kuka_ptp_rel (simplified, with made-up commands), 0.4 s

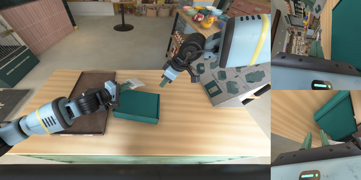R joints 143 33 -124 101 -74 53 7, 547 -143 173, 16 20 -97, -79 62 0, 28. L joints 74 43 -69 116 6 -24 -38, 549 36 155, 66 -72 -20, -13 16 -98, 0. Torso joints 391. Base. Head 0 50. Camera 197 0 540, 64 0 -77, 0 -100 0

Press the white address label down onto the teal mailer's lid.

R: PTP_REL {A1 0.05, A2 -0.12, A3 0.03, A4 0.00, A5 0.00, A6 0.04, A7 0.11}
L: PTP_REL {A1 -3.56, A2 -12.42, A3 2.20, A4 -1.96, A5 -9.70, A6 -13.46, A7 2.07}
L: GRIP(0.3)
